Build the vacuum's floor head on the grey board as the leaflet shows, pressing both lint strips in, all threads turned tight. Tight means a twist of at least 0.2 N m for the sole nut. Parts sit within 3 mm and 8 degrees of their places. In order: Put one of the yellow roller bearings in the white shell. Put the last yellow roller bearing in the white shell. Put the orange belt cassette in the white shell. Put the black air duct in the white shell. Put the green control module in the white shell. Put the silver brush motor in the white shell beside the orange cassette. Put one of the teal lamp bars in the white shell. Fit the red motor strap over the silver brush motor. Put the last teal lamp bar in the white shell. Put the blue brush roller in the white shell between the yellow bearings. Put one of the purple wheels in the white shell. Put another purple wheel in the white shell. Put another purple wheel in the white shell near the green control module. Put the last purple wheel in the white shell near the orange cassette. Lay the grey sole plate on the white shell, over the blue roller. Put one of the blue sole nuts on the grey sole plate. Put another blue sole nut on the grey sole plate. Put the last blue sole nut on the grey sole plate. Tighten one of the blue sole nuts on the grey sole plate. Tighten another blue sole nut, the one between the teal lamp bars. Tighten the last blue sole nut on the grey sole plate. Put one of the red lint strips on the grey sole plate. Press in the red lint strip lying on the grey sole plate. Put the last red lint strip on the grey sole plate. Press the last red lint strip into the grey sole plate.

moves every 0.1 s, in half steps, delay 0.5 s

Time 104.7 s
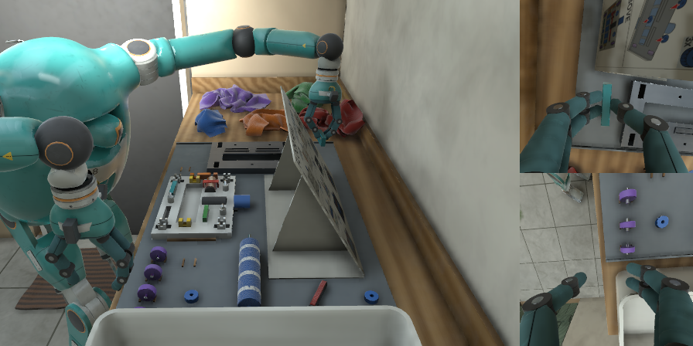C529 R436616375500600500600500500056t500463646i512536646m488536647e361556368 L543620527495599484401494489007t500512645i512488646m488488646e489569581

L397500457500504498500
L409500427500504500500
L419500411500504500500
L422500405500506498500
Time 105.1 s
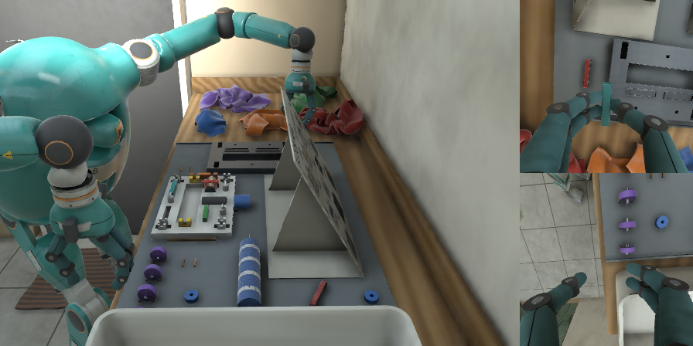C529 R436616376500600500600500500056t500463646i512536646m488536647e361555368 L527620547497599484400496493007t500512645i512488646m488488646e473559602

L423500404
L423500404e558534447
L424500406
L424500406500502500500
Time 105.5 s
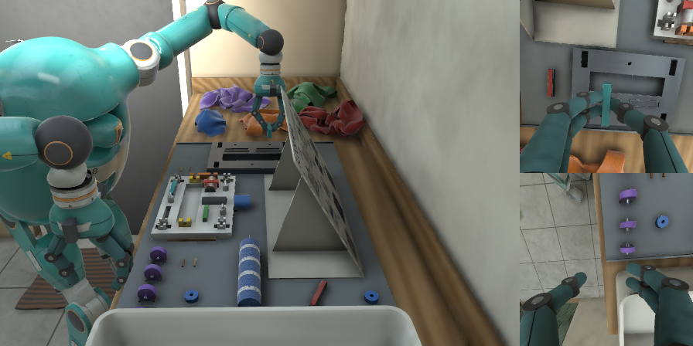C529 R436616375500600500600500500056t500463646i512536646m488536647e361555368 L506620536499599485400498496007t500512645i512488646m488488646e465553608

L424500408
L422500407500500502500
L422500405
L424500406e535520366
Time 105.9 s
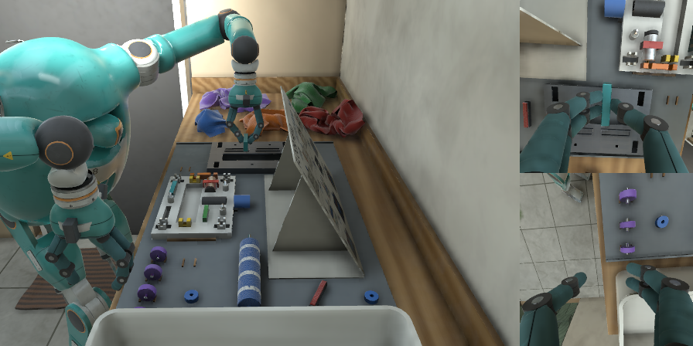C529 R436616376500600499600500500056t500463646i512536646m488536647e361556368 L489620514500599485400500498007t500512645i512488646m488488646e476560599

L426502406e521512363
L424504406e509510363
L427512411
L434520418
